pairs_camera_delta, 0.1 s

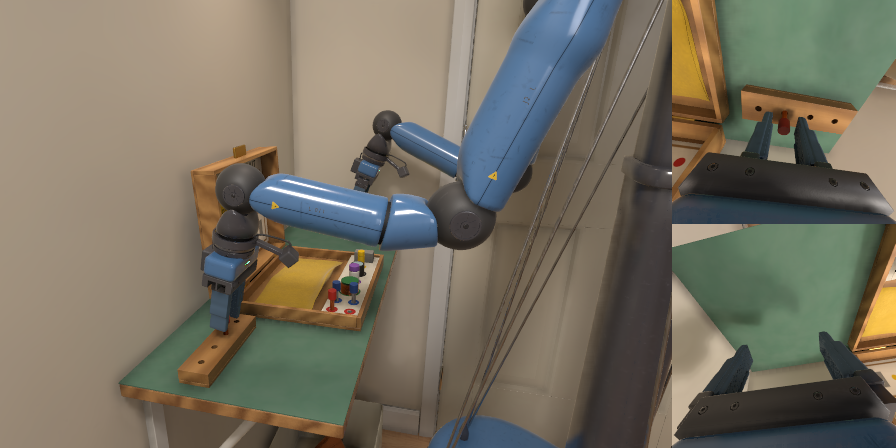R 56 -59 1191, -34 86 37, -24 30 -92, 94. L -183 152 719, -20 91 35, -24 31 -92, 32. Base. Camera 430, 1 -95 -31

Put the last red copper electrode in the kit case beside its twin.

R: position x=+0 y=+0 z=+0 | L: position x=-1 y=+1 z=+0 rotation rx=+0.0 ry=+0.0 rz=+0.1 grip=-32 | base forward=+0 left=+0 turn_left=+0.0
